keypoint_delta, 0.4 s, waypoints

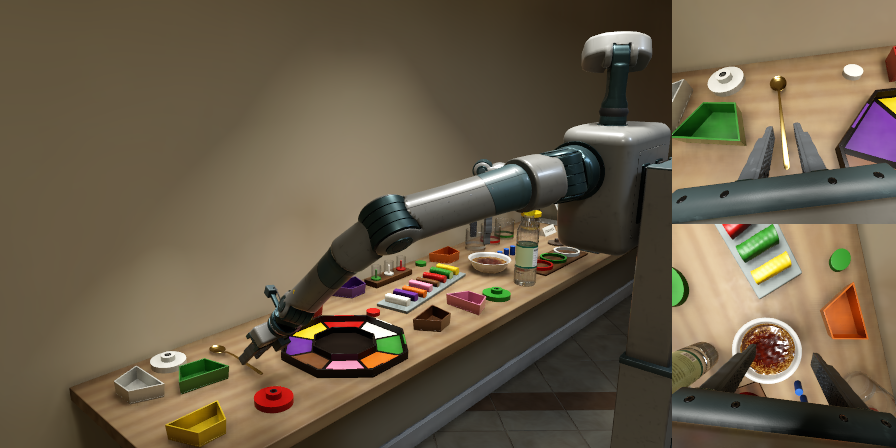R 536 642 2201, 0 100 0, -26 0 96, 94. L -230 730 1429, -51 71 48, 68 -1 74, 34. Base. Camera 764, 0 26 97, 100 1 0

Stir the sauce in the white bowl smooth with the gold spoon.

R501499499 L491516507500499500500499500 B500500500
